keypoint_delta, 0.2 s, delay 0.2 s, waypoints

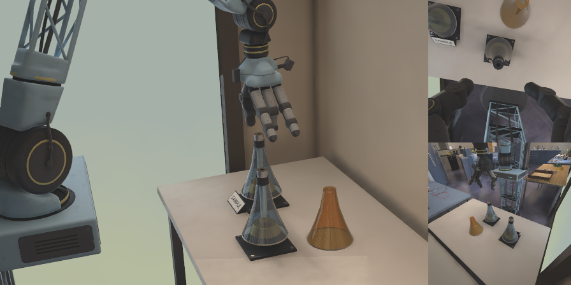R 77 555 1547, 0 100 0, 40 -1 -92, 79, tips 0 -52 176, 30 123 158, 0 50 178, -30 123 159. Base. Camera 902, -2 36 93, 100 7 0

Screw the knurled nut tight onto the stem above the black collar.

R500502500498500504502500496t500499500i500501499m500500500r500503497 B500500500
